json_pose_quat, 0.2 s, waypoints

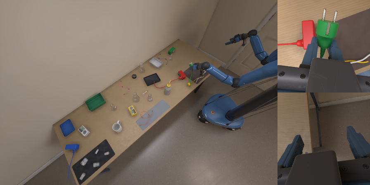R 533 -299 235, 64 0 -76, 0 -100 0, 94. L 610 295 187, 55 -24 -80, -53 -84 -12, 27. Base. Camera 296 1266 1257, 41 -27 -87, -66 -74 -9
{"right": {"position": [0.533, -0.299, 0.235], "rotation": [0.001, 0.939, -0.002, 0.343], "gripper": 0.094}, "left": {"position": [0.610, 0.295, 0.187], "rotation": [0.033, 0.907, -0.279, 0.315], "gripper": 0.027}, "base": [0.000, 0.000, 0.000]}

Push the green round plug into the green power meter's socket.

{"right": {"position": [0.534, -0.299, 0.235], "rotation": [0.001, 0.940, -0.002, 0.342]}, "left": {"position": [0.611, 0.294, 0.186], "rotation": [0.034, 0.907, -0.279, 0.315], "gripper": 0.000}, "base": [0.001, -0.007, 0.012]}
